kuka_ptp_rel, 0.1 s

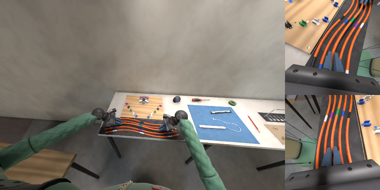R joints 1 19 -15 119 59 -99 113, 537 -101 24, -10 63 -77, 98 19 2, 8. L joints 12 59 -40 120 -106 52 -39, 570 230 24, 17 -62 -77, -97 -24 -2, 8. Torso joints 766. Camera 142 9 750, 74 6 -67, 8 -100 0

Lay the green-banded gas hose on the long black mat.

R: PTP_REL {A1 0.04, A2 -0.04, A3 -0.04, A4 -0.39, A5 0.32, A6 -0.30, A7 0.17}
R: GRIP(0.1)
L: PTP_REL {A1 0.24, A2 -0.18, A3 -0.18, A4 -0.15, A5 -0.18, A6 0.43, A7 0.21}
L: GRIP(0.1)
